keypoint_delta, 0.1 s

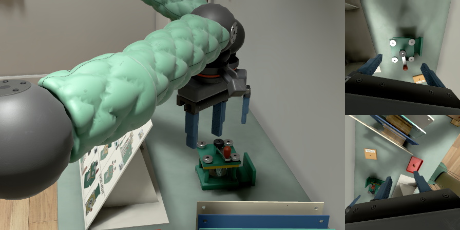R 72 534 938, 0 100 0, -72 0 -70, 58. L 132 658 1253, 0 100 0, 99 0 -12, 105. Camera 845, 1 46 89, 100 -2 0

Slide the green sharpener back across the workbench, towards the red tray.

R500499500 L500509500506500527495499474
